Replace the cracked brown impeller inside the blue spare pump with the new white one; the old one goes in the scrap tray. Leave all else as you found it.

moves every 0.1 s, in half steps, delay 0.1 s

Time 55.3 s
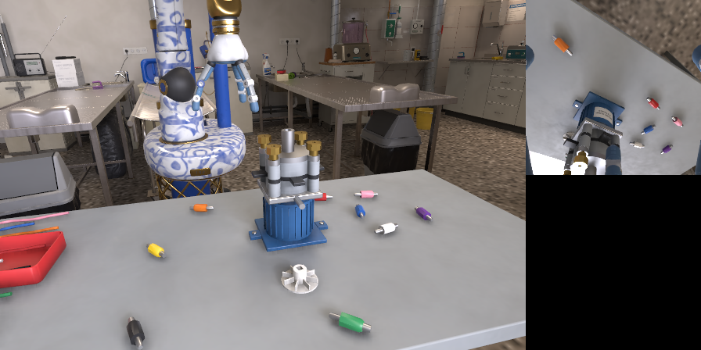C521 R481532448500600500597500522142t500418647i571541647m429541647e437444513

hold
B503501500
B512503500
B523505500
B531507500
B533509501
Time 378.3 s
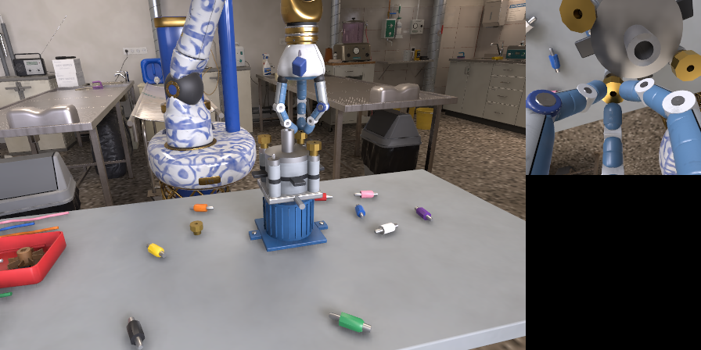C521 R518538410500600500422500562014t500485647i513508647m487507646e478454478

R500496500
R500492500500484500500
R500492500500438500500i501500500
R500496500502398500500i498497498m500500499
R500498500502382498500i497496498m499501500
R500500500500382498500
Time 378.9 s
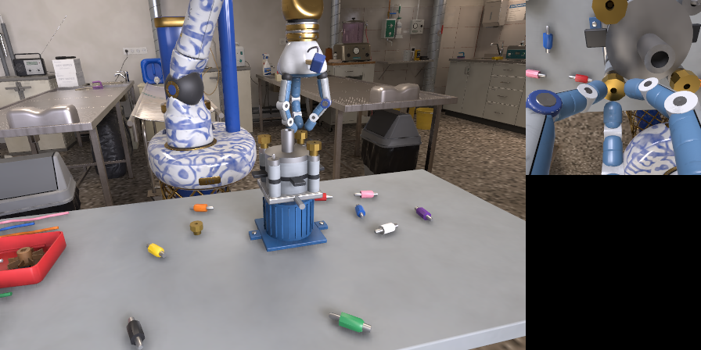C521 R518537410499600500401499513015t500485647i515510648m488506646e475453476

R500500500500382500500
R500500500500382500500
R500500500500382498500
R500498500502384498500
R500498500502384500500
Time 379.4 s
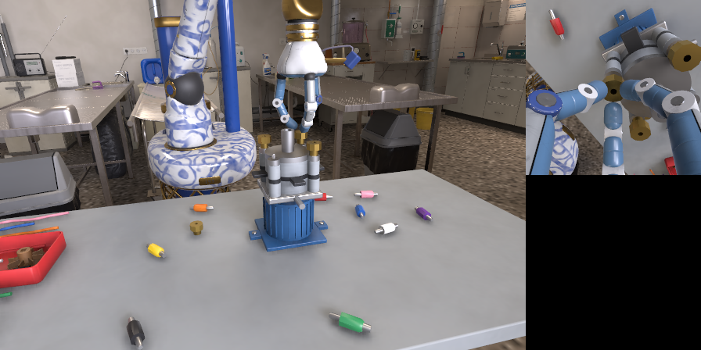C521 R518537410500600500446500416014t500485647i513508647m487507646e471453473

R500500500500382500500
R500500500500380500500
R500500500500380500500
R500500500502384500500
R498500500502382500500
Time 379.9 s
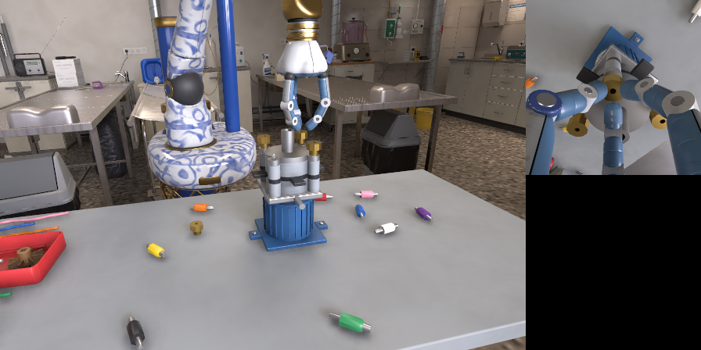C521 R518537410500600500543500410014t500485647i513508647m487507646e469452472

R500500500502382500500
R500500500500382500500
R500500500500382498500
R500500500500384500500
R500500500500382500500
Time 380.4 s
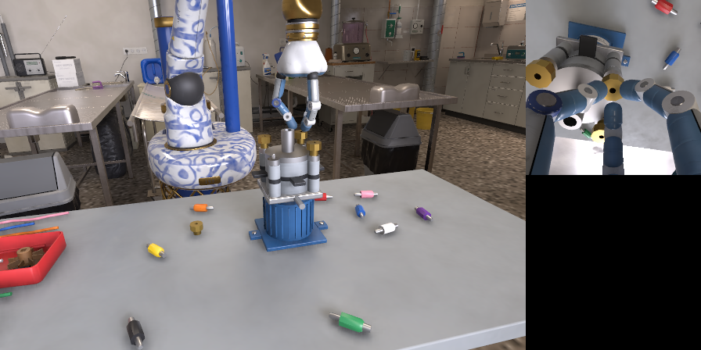C521 R518537410500600500599500510014t500485647i513508647m487507646e465453468

R500500500502382500500
R500500500502380500500
R500502500500400500500e496502497
R500510502500446500500
R500514502500504500500
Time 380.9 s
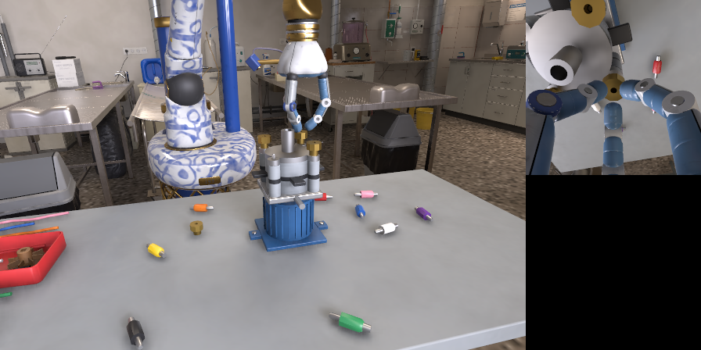C521 R518537410500600500549500587014t500485647i513508647m487507646e463453466

R500510500500564500500
R500508500500604500500t500499500
R500508498500620500500i500501500
R500508500500620500500m499501501
R500508500500620502500
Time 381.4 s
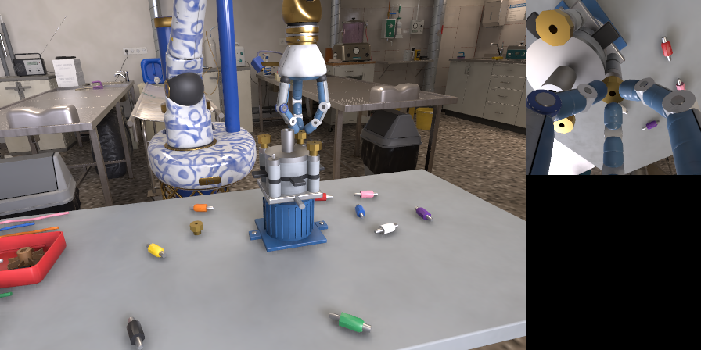C521 R518538410500600500593500536014t500485646i514507646m487507646e465453468

R500508500500620502500
R500508500500622500500
R498508500500622500500m498500501
R498508500500620500500
R500508500500620500500i499502501
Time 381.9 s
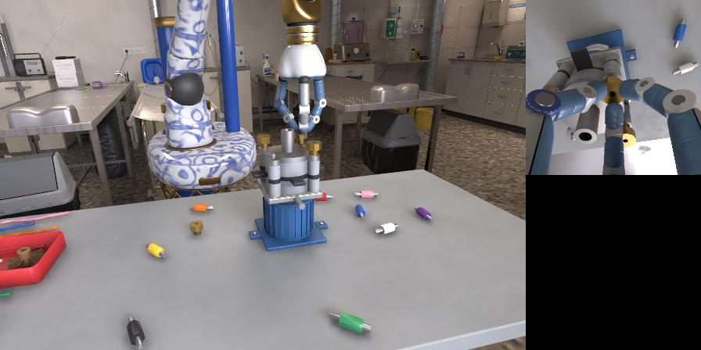C521 R518538410500600500572500431015t500485646i514507646m487508646e468453471

R500508500500620500500
R500508500502620500500
R498508502502620500500i500503500m498499501
R498508502500620502500
R500508502500620502500
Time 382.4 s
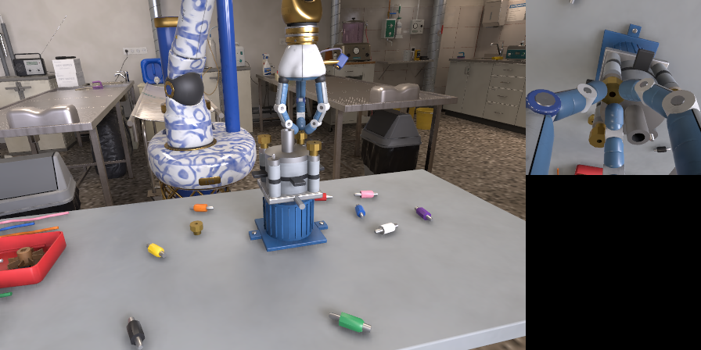C521 R518538410500600500469500405015t500485646i514508646m487508646e471453473

R500508500500620500500i499502501
R500508500500620500500m497499501
R500508502500622500500e522504513
R500508502500620500500
R502508502500622500500m497499502
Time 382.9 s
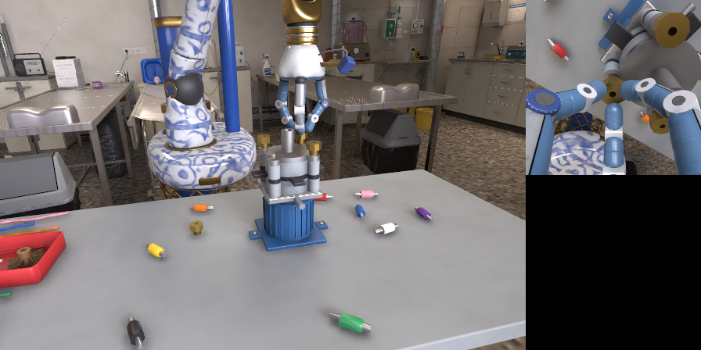C521 R518538410500600500403500475015t500484647i513508646m487508646e475454476

R500508502500620500500
R502508500500602500500
R502508500500558500500
hold
hold
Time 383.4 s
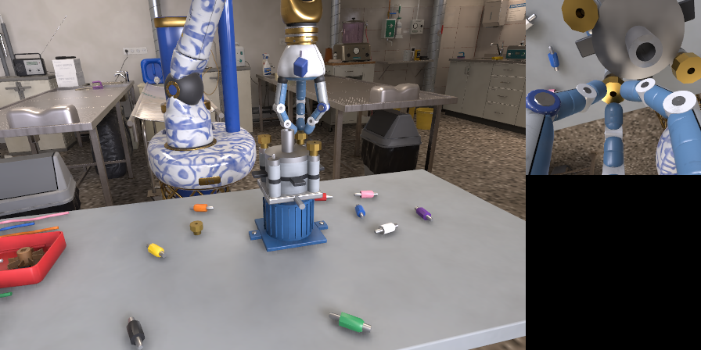C521 R518538410500600500421500562015t500484647i513508647m487508647e478454478

R502498500
R502490500500492500500
R500490500500452500500m499499500
R498494500500408500500i500499500m501500499
R500498500500386500500i500498500m502501499
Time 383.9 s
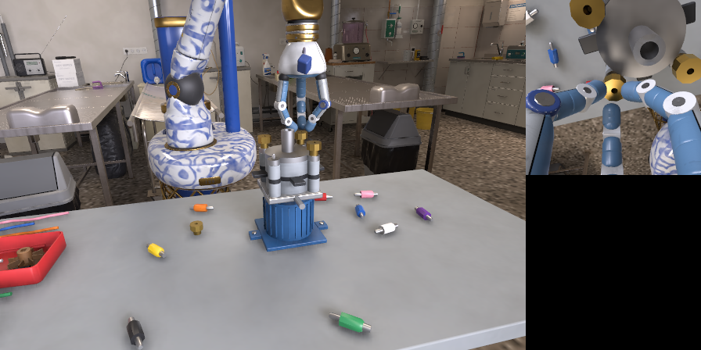C521 R518537410500600500409500541017t500484647i513510647m485507648e476454477

R500500500500382500500
R500500500502382500500
R500500500502382500500
R498500500500380498500
R498500500500382498500
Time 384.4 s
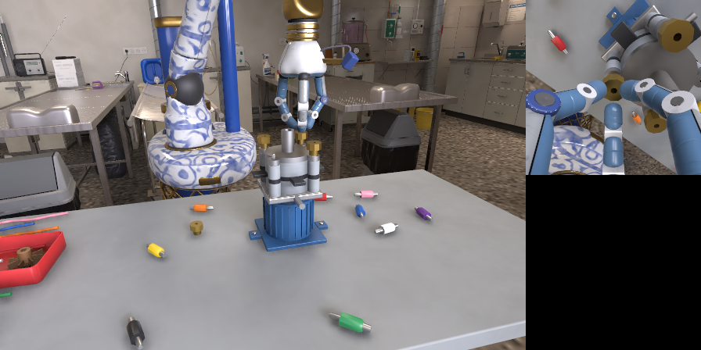C521 R518537410500600500424500435015t500484647i513508647m486508647e472453475

R500500500500382500500
R502500500502382500500
R500500500502380500500
R498500500500384500500
R498500500500384500500
